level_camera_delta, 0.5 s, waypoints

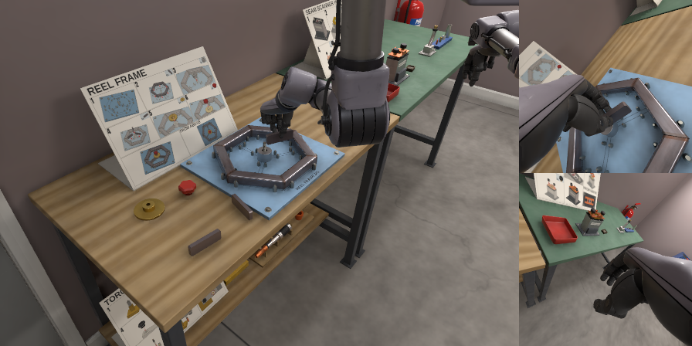R 675 500 1131, 1 100 0, 18 0 98, 36, tips 15 21 124, 23 73 125, 5 73 126, -11 40 66, -27 38 59. L 65 590 944, 0 100 -1, 41 -1 -91, 4, tips 14 -40 124, 21 -58 125, 5 -58 125, -12 -43 56, -28 -40 51. Base. Camera 1546, 0 62 79, 100 -1 0

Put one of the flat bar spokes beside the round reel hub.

R500500500500500500501t500500500i499500500m500500500r500500500l500500500 L518526524500510500496t505467482i499517493m500518491r500500500l500500500 B500500500
